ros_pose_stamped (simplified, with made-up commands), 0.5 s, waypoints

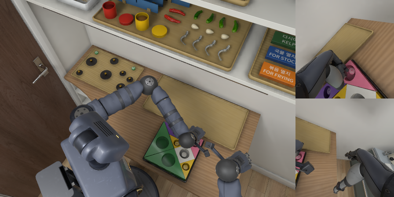R 491 -260 1077, 0 0 -100, 100 0 0, 96, tips 15 -12 123, 21 106 124, 4 106 125, -13 107 122, -28 104 102. L 510 -61 878, 0 0 -100, -97 -26 0, 0, tips 21 -44 80, 17 -47 124, 6 -43 74, -10 -40 66, -23 -39 59. Base. Camera 91 -295 2043, 26 44 -86, 84 -55 -3
right_pose: {position: {x: 0.4913, y: -0.2600, z: 1.0771}, orientation: {x: 0.707, y: 0.707, z: 0.000, w: 0.000}}
right_gripper: {position: 0.0960}
right_thumb: {thumb_x: 0.0150, thumb_y: -0.0121, thumb_z: 0.1231}
right_index: {index_x: 0.0211, index_y: 0.1057, index_z: 0.1242}
right_middle: {middle_x: 0.0040, middle_y: 0.1063, middle_z: 0.1253}
right_ring: {ring_x: -0.0125, ring_y: 0.1067, ring_z: 0.1216}
right_little: {little_x: -0.0282, little_y: 0.1044, little_z: 0.1022}
left_pose: {position: {x: 0.5102, y: -0.0614, z: 0.8783}, orientation: {x: -0.794, y: 0.608, z: 0.000, w: 0.000}}
left_gripper: {position: 0.0000}
left_thumb: {thumb_x: 0.0211, thumb_y: -0.0443, thumb_z: 0.0801}
left_index: {index_x: 0.0173, index_y: -0.0471, index_z: 0.1243}
left_middle: {middle_x: 0.0063, middle_y: -0.0435, middle_z: 0.0743}
left_ring: {ring_x: -0.0098, ring_y: -0.0401, ring_z: 0.0662}
left_little: {little_x: -0.0226, little_y: -0.0390, little_z: 0.0592}
base: {forward: 0.0000, left: 0.0000, turn_left: 0.000}

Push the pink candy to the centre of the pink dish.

right_pose: {position: {x: 0.4917, y: -0.2602, z: 1.0769}, orientation: {x: 0.707, y: 0.707, z: 0.000, w: 0.000}}
right_thumb: {thumb_x: 0.0149, thumb_y: -0.0120, thumb_z: 0.1231}
left_pose: {position: {x: 0.5141, y: -0.0675, z: 0.8568}, orientation: {x: -0.793, y: 0.609, z: 0.000, w: 0.001}}
left_thumb: {thumb_x: 0.0207, thumb_y: -0.0446, thumb_z: 0.0807}
left_index: {index_x: 0.0170, index_y: -0.0477, index_z: 0.1248}
left_middle: {middle_x: 0.0061, middle_y: -0.0431, middle_z: 0.0749}
left_ring: {ring_x: -0.0100, ring_y: -0.0399, ring_z: 0.0657}
